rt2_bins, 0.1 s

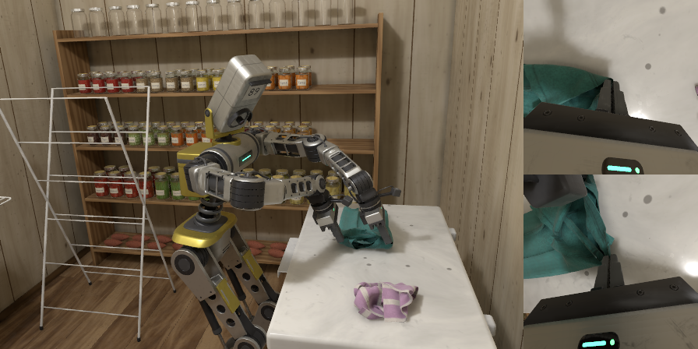R 462 -88 899, 35 24 -91, 13 -97 -21, 2. L 608 -61 900, 40 10 -91, 13 -99 -5, 3. Base. Camera 724 -1401 1535, -35 89 -30, 93 36 -4

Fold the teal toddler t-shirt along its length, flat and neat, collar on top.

0 129 121 124 129 126 127 254 128 122 124 127 124 128 242 128 128 128
